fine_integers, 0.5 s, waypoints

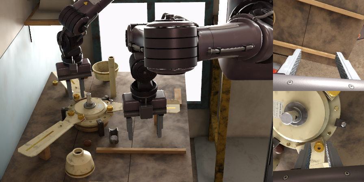R 594 -145 78, -1 0 -100, 95 31 -1, 29. L 346 169 142, 0 -1 -100, -98 -18 0, 67. Base. Camera 290 1168 861, 6 -86 -50, -100 -6 -3
59427,-14523,7753,-18449,-25375,53,2866,34609,16921,14216,24105,-20109,112,6727,0,0,0

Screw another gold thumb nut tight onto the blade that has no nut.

59513,-14498,7818,-15631,-27214,44,966,34612,16941,14218,24116,-20116,107,6727,-19,0,-2
